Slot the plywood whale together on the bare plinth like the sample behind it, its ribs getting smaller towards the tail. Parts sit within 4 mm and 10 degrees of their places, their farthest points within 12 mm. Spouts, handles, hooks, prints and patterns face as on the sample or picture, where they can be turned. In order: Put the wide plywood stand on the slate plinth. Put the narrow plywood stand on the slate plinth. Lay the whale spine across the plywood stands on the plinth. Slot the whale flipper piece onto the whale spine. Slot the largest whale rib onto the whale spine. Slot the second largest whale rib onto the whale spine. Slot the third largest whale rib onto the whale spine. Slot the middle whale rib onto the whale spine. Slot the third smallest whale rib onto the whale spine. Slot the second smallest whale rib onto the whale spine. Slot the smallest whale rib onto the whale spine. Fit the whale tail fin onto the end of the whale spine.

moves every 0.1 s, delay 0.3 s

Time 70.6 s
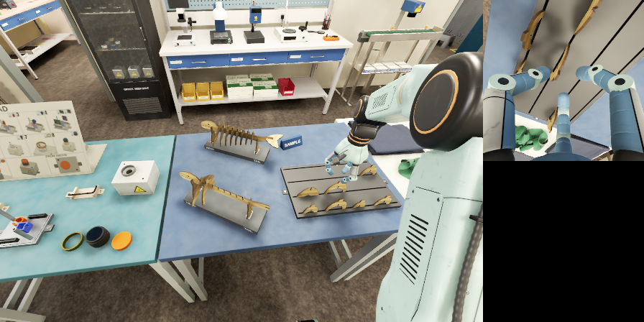C547 R588638366500600497487503599040t500472646i524514647m476514647e566530298

hold
hold
R500503501t500504500i496498500m505497500
R501507502
R501511503t500504500i496498500m505497500
R500513503t500504500i496497500m505497500
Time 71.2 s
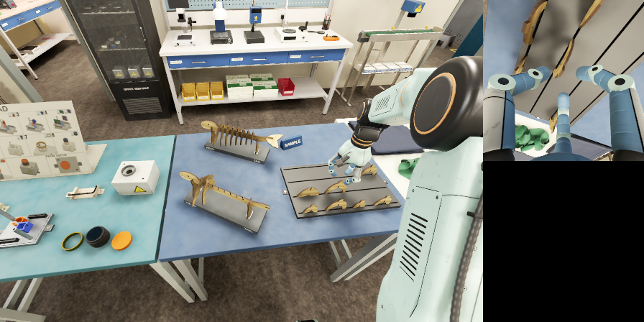C547 R590640366501600497487503599038t500473646i523513647m477513647e566531299

R499512502t500504500i496497500m505497500
R500508502t500504500i496497500m505497500
R500504501t500504500i495498500m505497500
Rt500504500i495498500m505497500
Rt500504501i495498500m505497500
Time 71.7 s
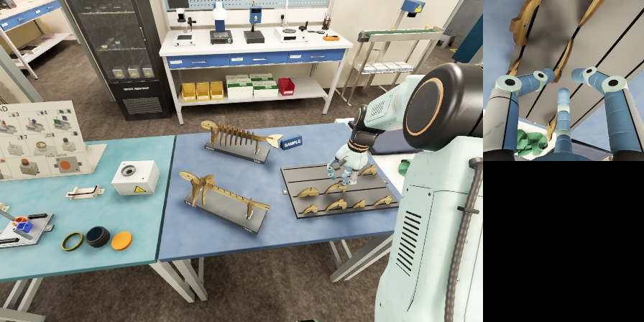C547 R590646367501600497487503599022t500480646i517509647m485509647e567534302

Rt500504501i495497500m505497500
Rt500505500i495497500m505497500
Ri495497499m506497499
Rt500501499i495497499m505497499
Ri495497500
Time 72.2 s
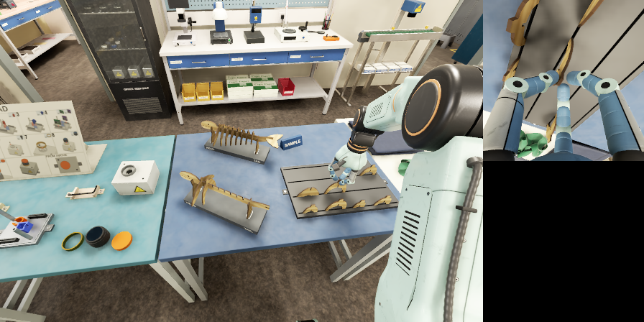C547 R590646367501600497487503599008t500485647i510506647m492505647e567534302

Rt500503499i499499500m502499499
Rt500507497i495498496m506497496
Rt500509496i492496494m510495494
hold
R500498499
R500495497
R500491497
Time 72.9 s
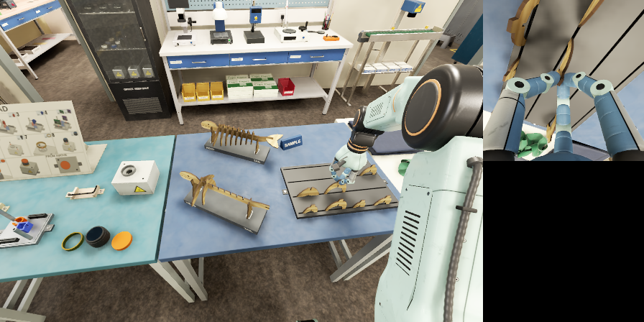C547 R590646367501600497487503599002t500487647i507503646m495503647e567534302

R500488497
R501489498
R501493499
R500496500
hold
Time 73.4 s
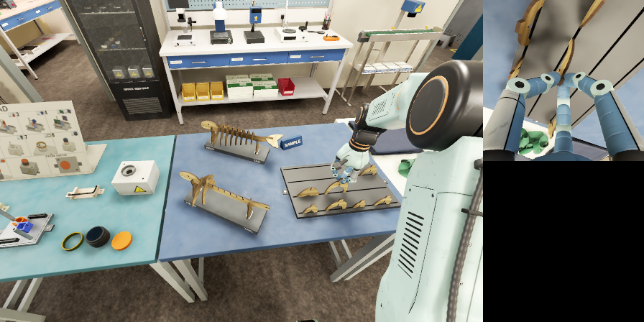C547 R590642366501600497487503599001t500487647i507503646m495503647e567531299

hold
hold
R499494500t500510495i489494493m512493492
R495486500m513493492
R485477499500498500500
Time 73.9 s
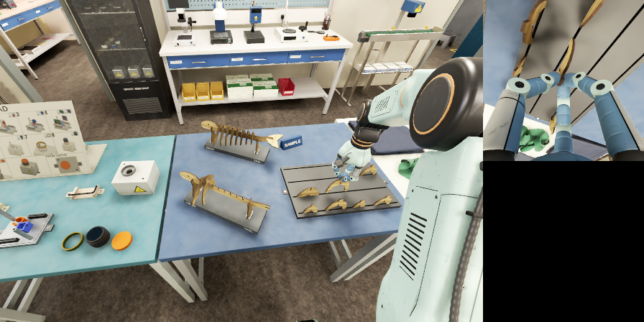C547 R590640366501600497487503599001t500487647i507503646m495503647e567531299

R473471498500496500500
R460470497500491501500
R449473496500487501500
R445478495500485501500
R444481495500485501500
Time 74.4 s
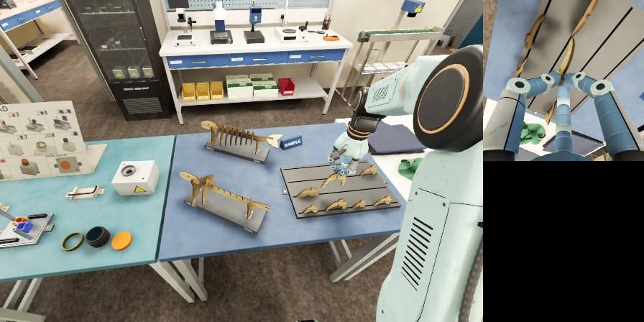C547 R578628365501600497480503598001t500488646i507503646m495503647e560525292

R442484495501484501500
R442487496501484501500
R441488496500485501500
R441489496500485501500
R442491495500484502500
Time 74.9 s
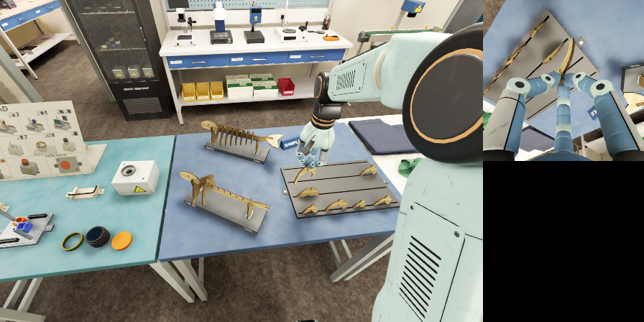C547 R547618362501600499452501588001t500488646i507503646m495503647e549519284

R440492495500484502500
R440494495500485502500
R441496495501485501500
R442499495501485501500
R440503495500484502500
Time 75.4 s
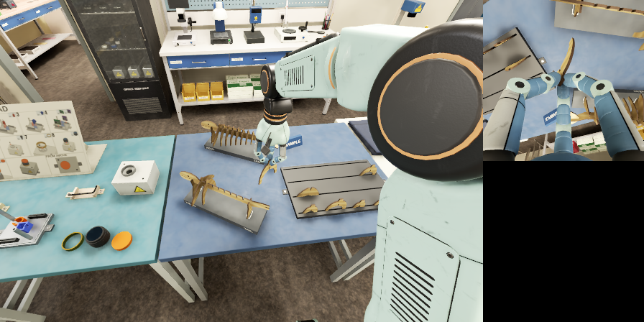C547 R514613358500600499429500570001t500488646i507503646m495503647e540519282

R442510496500485502500
R445517496501486501500
R457526496501490501500
R470532497500494501500
R485527499500497501500
